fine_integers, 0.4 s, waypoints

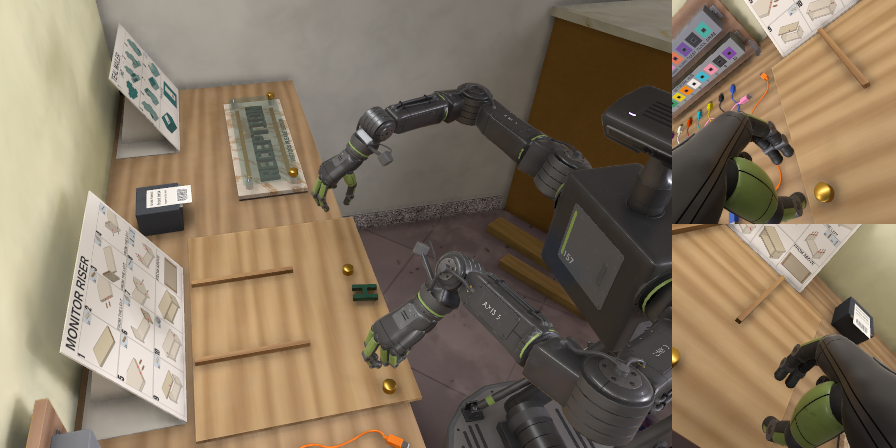R 517 -409 121, 0 0 -100, 99 11 0, 39, tips 15 20 124, 24 74 125, 6 74 125, -10 40 66, -22 39 60. L 511 57 120, 0 0 -100, -99 -13 0, 39, tips 15 -20 124, 23 -74 126, 6 -74 125, -10 -40 66, -21 -39 59. Base. Camera 751 659 984, -16 -74 -65, -98 20 1
51683,-40939,12065,-20953,-23394,20,3937,1480,1982,12417,2392,7419,12509,631,7420,12526,-1016,4015,6613,-2164,3909,5968,51120,5655,12012,23633,-20652,-24,3907,1532,-1968,12434,2342,-7395,12565,632,-7355,12499,-1019,-4007,6576,-2120,-3913,5938,0,0,0

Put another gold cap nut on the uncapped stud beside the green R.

51133,-28781,9287,-21922,-22025,435,3800,1519,2041,12418,2392,7307,12509,632,7320,12528,-1022,4008,6556,-2141,3911,5973,50461,4404,5680,25497,-17718,-343,3927,1520,-1988,12433,2307,-7419,12562,634,-7348,12503,-1027,-4000,6546,-2160,-3916,5942,7,-12,0
